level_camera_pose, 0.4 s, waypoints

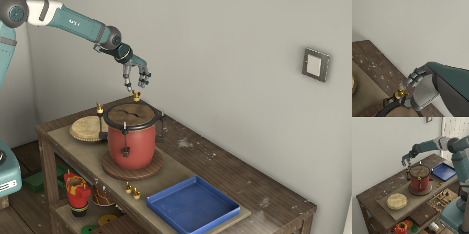R -127 757 1651, 0 100 0, 73 0 68, 36, tips 15 21 124, 24 72 125, 6 72 125. Base. Camera 1029, 1 47 88, 100 -2 0
R468689663500600500573500568036t500500500i500500500m500500500 B500500500

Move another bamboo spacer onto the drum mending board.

R468700663500600500573500568036
